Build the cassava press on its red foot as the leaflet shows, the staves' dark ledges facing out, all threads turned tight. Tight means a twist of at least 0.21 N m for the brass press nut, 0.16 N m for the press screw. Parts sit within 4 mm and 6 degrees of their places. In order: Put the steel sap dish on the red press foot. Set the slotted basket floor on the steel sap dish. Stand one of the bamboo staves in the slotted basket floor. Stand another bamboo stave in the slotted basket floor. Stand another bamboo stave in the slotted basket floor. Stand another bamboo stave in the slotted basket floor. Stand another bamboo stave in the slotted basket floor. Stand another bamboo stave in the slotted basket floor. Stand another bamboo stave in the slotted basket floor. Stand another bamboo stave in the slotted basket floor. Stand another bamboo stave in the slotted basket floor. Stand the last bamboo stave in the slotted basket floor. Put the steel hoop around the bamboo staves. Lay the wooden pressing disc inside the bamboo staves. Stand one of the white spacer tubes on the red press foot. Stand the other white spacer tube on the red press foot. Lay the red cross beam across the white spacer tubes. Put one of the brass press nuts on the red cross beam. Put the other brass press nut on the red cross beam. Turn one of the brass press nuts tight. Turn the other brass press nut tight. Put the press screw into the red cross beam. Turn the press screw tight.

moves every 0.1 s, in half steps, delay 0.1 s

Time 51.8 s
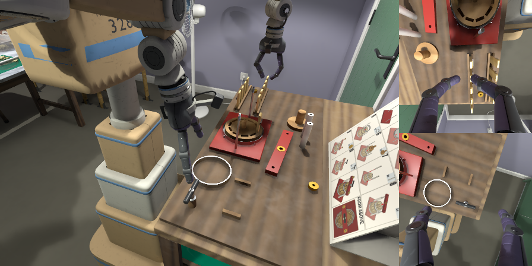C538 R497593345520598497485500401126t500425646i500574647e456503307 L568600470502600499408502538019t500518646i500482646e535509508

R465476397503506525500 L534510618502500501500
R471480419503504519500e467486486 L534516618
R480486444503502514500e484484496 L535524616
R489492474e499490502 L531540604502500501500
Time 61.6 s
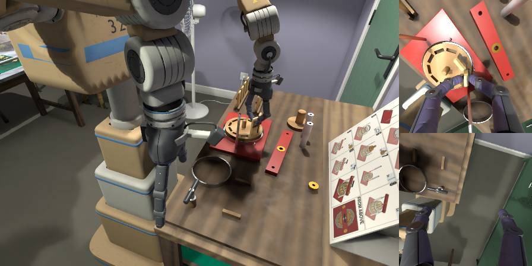C538 R488588320500600501481501402126t500425646i500574647e443499300 L548616415501600500553499415012t500515645i500486646e527518459

hold
L498490504
L498472504
L499446508500496500500
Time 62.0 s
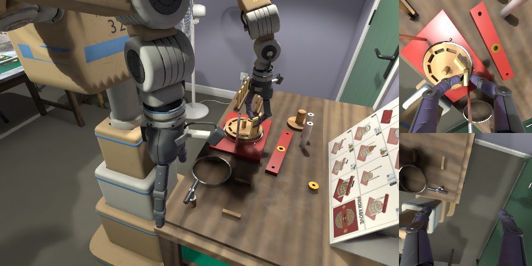C538 R488588320500600501481501402126t500425646i500574647e443499300 L548615415501600500553499415019t500518646i500482646e527517459

L499410517500488500500
L500400541499482502500
L505416578499476502500
L508448607501474503500
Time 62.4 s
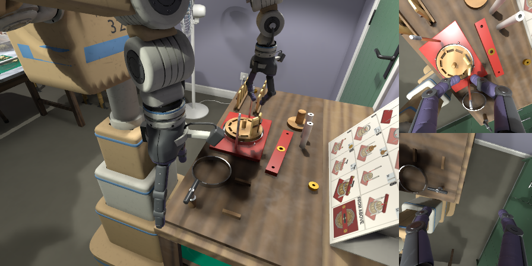C538 R488588320500600501481501402126t500425646i500574647e443499300 L549597421502600499561498421019t500518646i500482646e530506466

L509484620501478503500
L511510626501480503500
L510522627501480503500
L509528625501482503500e499512597
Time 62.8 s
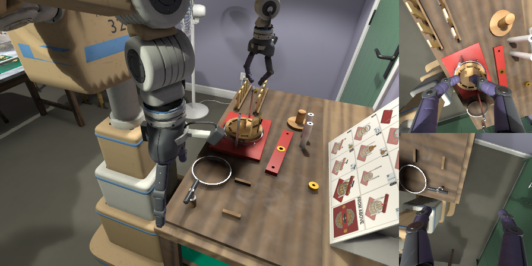C538 R488588320500600501481501402126t500425646i500574647e443499300 L551595447501600499574499433019t500518646i500482646e535501491

L509528625500482500500
L510526623500482500500t500501500
L509528625502482501500
L508528622502482501500
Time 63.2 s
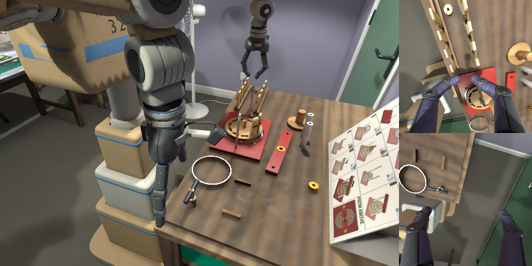C538 R488588320500600501481501402126t500425646i500574647e442499300 L554601475500600499583499444019t500518646i500482646e533505515

L509528620500482500500e467530580
L509532620500482500500e463532574
L510540617500480500500e464540565
L508542592501484498500e474538541
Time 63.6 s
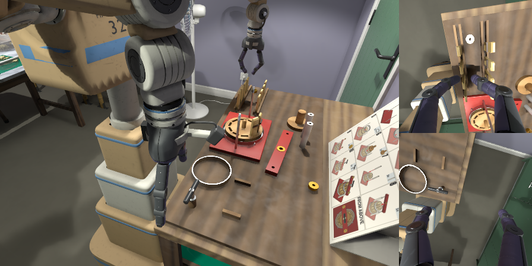C538 R488588320500600501481501402126t500425646i500574647e442499300 L556609501500600499590500456020t500519646i500482646e525511534

L501540550503490499500
L500530515
L500512500
hold
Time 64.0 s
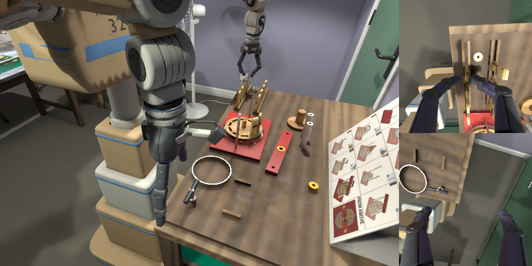C538 R488588320500600501481501402126t500425646i500574647e443499300 L557617511500600500592500462020t500519646i500482646e521517539

hold
hold
hold
hold
L498496495
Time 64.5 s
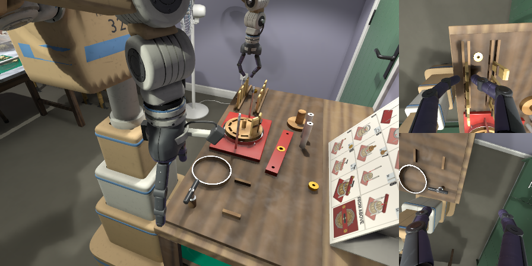C538 R488588320500600501481501402126t500425646i500574647e443499300 L557617511500600500592500462020t500519646i500482646e521517539

L496496494
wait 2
L498496499
hold
L500502500
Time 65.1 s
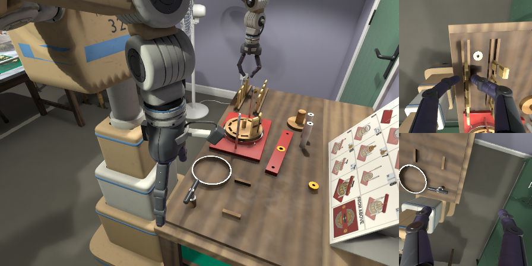C538 R488588320500600501481501402126t500425646i500574647e443499300 L557617510500600500592500462020t500519646i500482646e522517539

L502514501500498500500
L502522501
L500520500
L497512501t500496500i500504500
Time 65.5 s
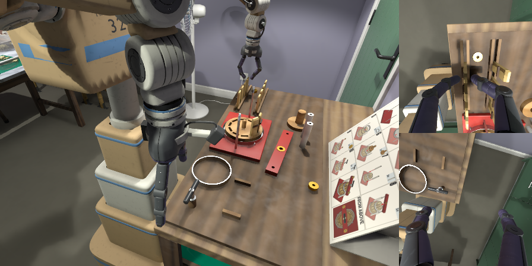C538 R488588320500600501481501402126t500425646i500574647e443499300 L558621510500600500593500463020t500519646i500482646e523519537

hold
Lt500496500i500504500
L496496498t500496500i500505500
Lt500496500
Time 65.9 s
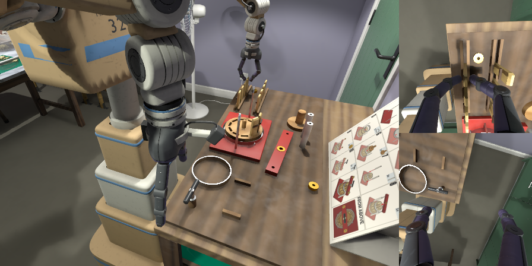C538 R488588320500600501481501402126t500425646i500574647e443499300 L558622511500600500593500463013t500515646i500486646e523520537

Lt500496500i500505500
Lt500496500i500505500
Lt500501500i500501500
Lt500494497i500511495
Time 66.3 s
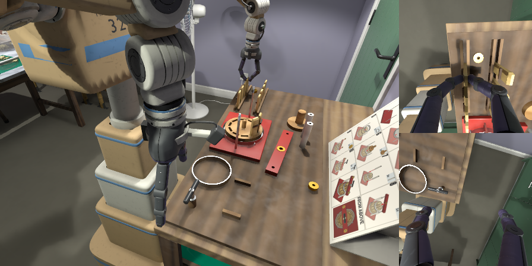C538 R488588320500600501481501402126t500425646i500574647e443499300 L558622510500600500593500463005t500511646i500489647e523520537

Lt500486493i500521489
Lt500481490i500527484
Li500525486
L498488499i500526485
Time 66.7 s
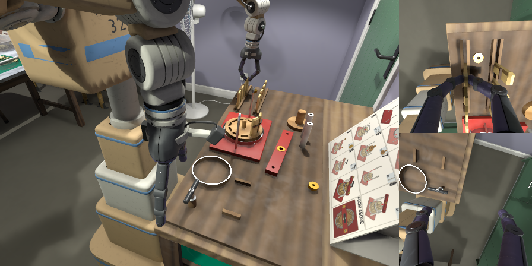C538 R488588320500600501481501402126t500425646i500574647e443499300 L558622511500600500593500463002t500510645i500491646e523520537

L498470499
L498438499500490500500
L497402501500474500500
L496378498500462500500
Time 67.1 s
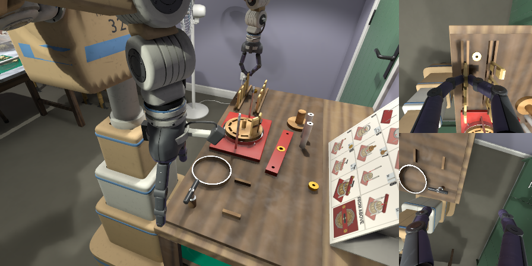C538 R488588320500600501481501402126t500425646i500574647e443499300 L558613510500600500595500468002t500510645i500491646e522517539

L494370493499456502500e489446506
L490388466499454502500e502434484
L485418427501452503500e522440457
L480442397501450503500e533444436
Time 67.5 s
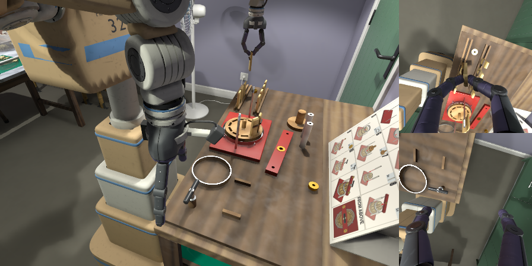C538 R488588321500600501481501402126t500425646i500574647e443499300 L557589506501600499600499500002t500510645i500491646e518506542

L476466380501452503500e541458422
L475482377499458502500e540470413
L476486375499460502500e536468402
L474486375499458502500e531476398
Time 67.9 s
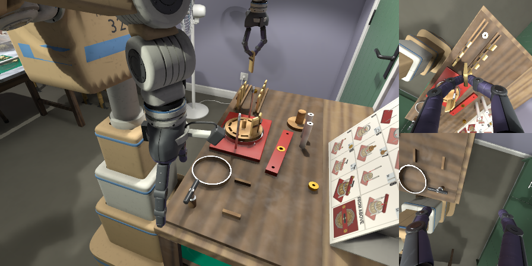C538 R488588320500600501481501402126t500425646i500574647e443499300 L553582479501600500594500534002t500510645i500491646e526496526

L474484375497458501500e526486396
L474484375497458501500e520492394
L475486377497458501500e508486386
L475486377497458501500e496484384
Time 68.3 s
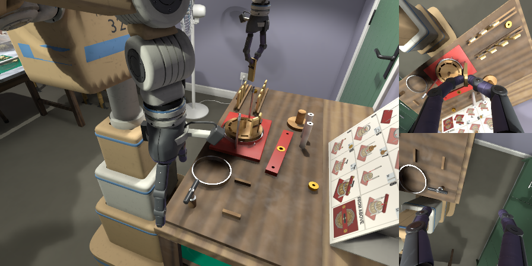C538 R488588320500600501481501402126t500425646i500574647e443499300 L548579452500600500578500562002t500510645i500491646e531492504

L477484378498458499500
L476490380498458499500
L477504382497454501500e476518384
L481536405498452499500e476530401
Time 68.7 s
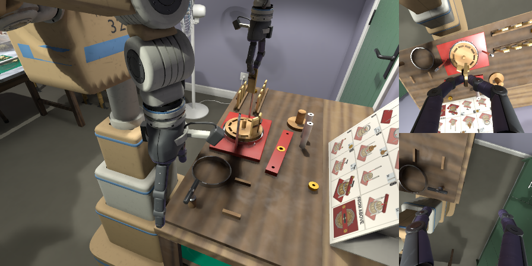C538 R488588320500600501481501402126t500425646i500574647e443499300 L543578424500600500554501584002t500510645i500491646e529490478

L488580445498452499500e494560437
L496610479498454499500e510590465
L501622498498456499500e511598479
L500604506496466498500
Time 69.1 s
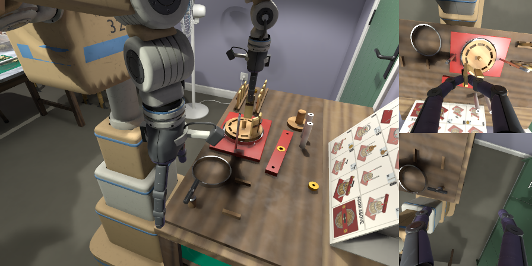C538 R488588320500600501481501402126t500425646i500574647e443499300 L541596412499600500521500598002t500510645i500491646e527503462

L498574506497480497500
L500538506499492497500
L498514506
hold
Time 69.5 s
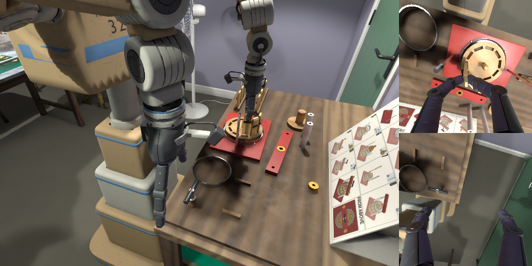C538 R488588320500600501481501402126t500425646i500574647e443499300 L541610412500600499508501600002t500510645i500491646e528515460

L500498504
hold
hold
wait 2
L497498507
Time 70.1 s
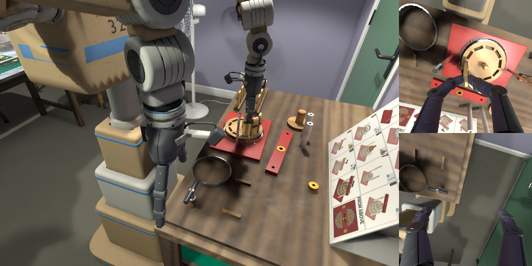C538 R488588320500600501481501402126t500425646i500574647e443499300 L541611413500600499508501600002t500510645i500491646e528515460

hold
hold
hold
L498496506
hold
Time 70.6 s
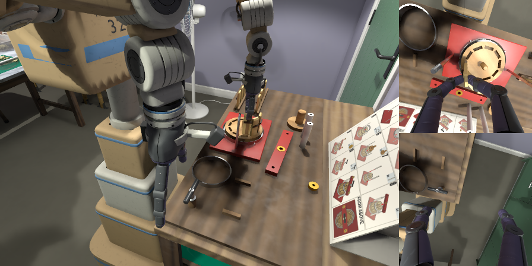C538 R488588320500600501481501402126t500425646i500574647e443499300 L541611413500600499508501600002t500510645i500491646e529515461

L498500506497500501500
L498504504
L498508504
L497508503
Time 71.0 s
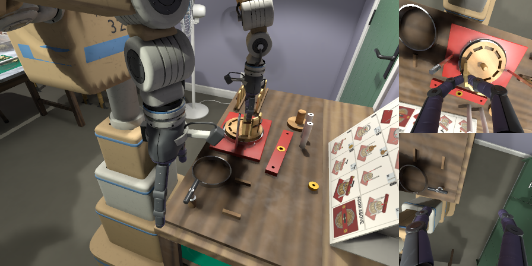C538 R488588320500600501481501402126t500425646i500574647e443499300 L541612413500600498508502600002t500510645i500491646e529516462

L498506504
L498506504
L498506504
L498506504
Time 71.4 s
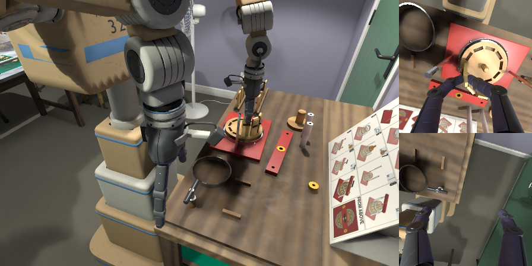C538 R488588320500600501481501402126t500425646i500574647e443499300 L541614413500600498508502600002t500510645i500491646e529517462

L497506503
L497506503
L498508504
L498508504
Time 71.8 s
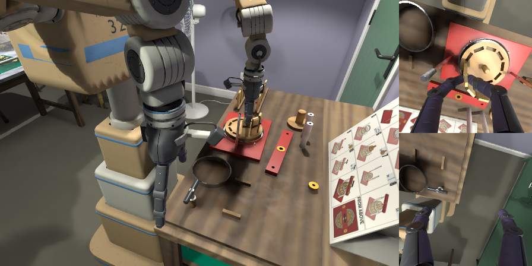C538 R488588320500600501481501402126t500425646i500574647e443499300 L541616413500600498508502600002t500510645i500491646e529519461

hold
L498496504
hold
hold
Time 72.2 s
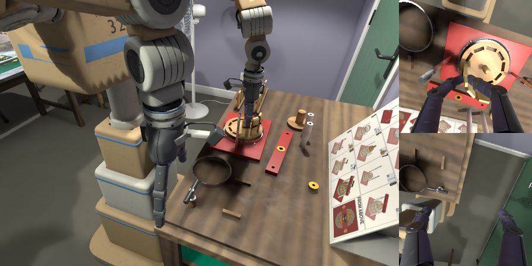C538 R488588320500600501481501402126t500425646i500574647e443499300 L541616413500600498508502600002t500510645i500491646e529519461

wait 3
Lt500489495i500518491
Lt500497499i500504498
Lt500502500i500499500
Lt500503500i500497500
Lt500506500i500494500
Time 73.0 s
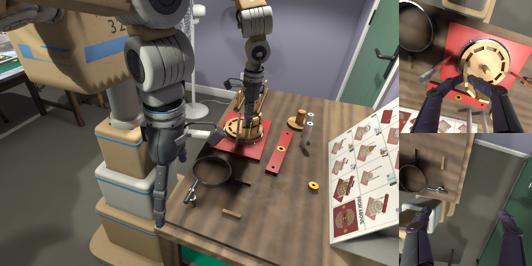C538 R488588320500600501481501402126t500425646i500574647e443499300 L541616413500600498508502600006t500511645i500489646e529519461

Lt500507500i500493500
L497498503t500505501
Lt500502501
L497492503
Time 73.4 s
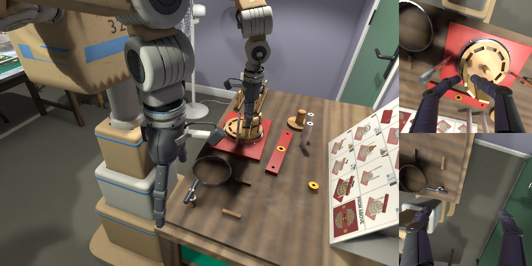C538 R488588320500600501481501402126t500425646i500574647e443499300 L541616413500600498508502600019t500518645i500483646e529519461

L498476504
L501452509500504500500
L507420525500516500500
L517406548501532498500
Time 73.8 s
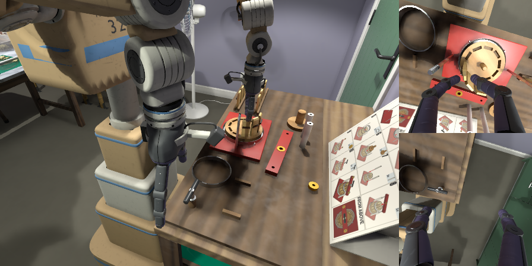C538 R488588320500600501481501402126t500425646i500574647e443499300 L541609414500600498511502599019t500518646i500482646e529516463

L529418581503554499500
L539446605502570501500
L546464620502580501500e510452591
L546482620502584501500t500501500e504462586
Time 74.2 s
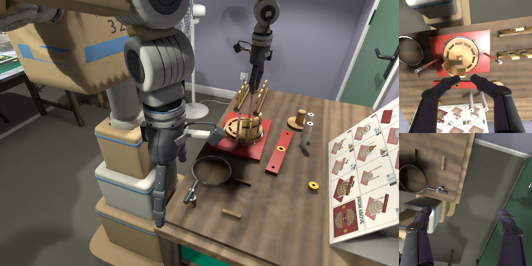C538 R488588320500600501481501402126t500425646i500574647e443499300 L549594433500600498552502585019t500518646i500482646e533502479

L545496618503588499500e503488581
L543510611503592499500e505516578
L537532600503598499500e506534565
L528556579501598498500e507550546
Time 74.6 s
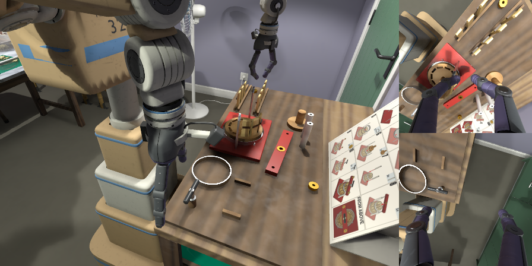C538 R488588320500600501481501402126t500425646i500574647e442499300 L559595457500600499594501533020t500519646i500482646e534499499

L520580556501596498500e509560521
L512590535503586499500e510564502
L502572516503556499500e507554488
L497544503501524498500e506536492
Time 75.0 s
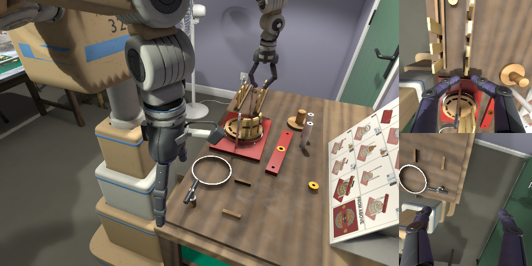C538 R488588320500600501481501402126t500425646i500574647e443499300 L563613469499600500595501468020t500519646i500482646e536511505

L496520498e503518493
hold
hold
hold
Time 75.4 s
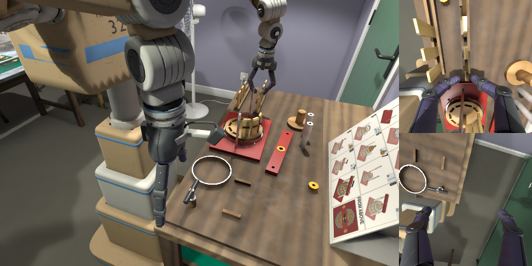C538 R488588320500600501481501402126t500425646i500574647e442499300 L563617468500600500592500462020t500519646i500482646e536515505

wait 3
L498498499
hold
hold
L498510499
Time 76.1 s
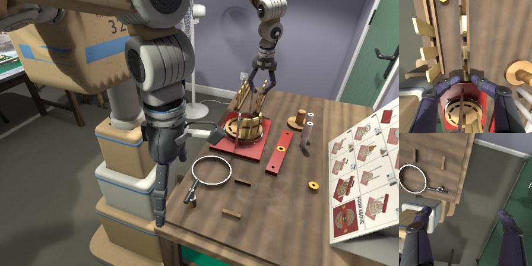C538 R488588320500600501481501402126t500425646i500574647e442499300 L563617468500600500593500462020t500519646i500482646e536515504

L498524499498498499500
L498524499
L500518500t500495500i500504500
hold
